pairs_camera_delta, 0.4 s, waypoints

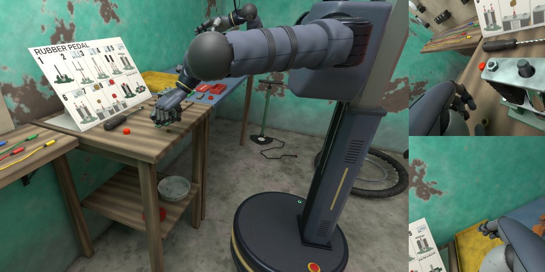R -9 -475 1086, -76 65 -5, -47 -49 73, 96, tips 15 -12 123, 21 106 124, 4 106 125, -13 107 122, -28 104 102. L -129 -38 822, -3 88 48, 88 -20 43, 14, tips 17 -26 107, 17 -67 108, 6 -43 74, -10 -40 66, -21 -39 59. Base. Camera 1190, 3 -88 -48

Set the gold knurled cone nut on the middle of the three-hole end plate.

R: position x=+0 y=+0 z=+0 | L: position x=+1 y=+29 z=+14 rotation rx=+0.0 ry=-0.4 rz=-0.2 grip=-1 thumb thumb_x=+0 thumb_y=+0 thumb_z=+0 index index_x=+0 index_y=+0 index_z=+0 middle middle_x=+0 middle_y=+0 middle_z=+0 ring ring_x=+0 ring_y=+0 ring_z=+0 little little_x=+0 little_y=+0 little_z=+0 | base forward=+0 left=+0 turn_left=+0.0
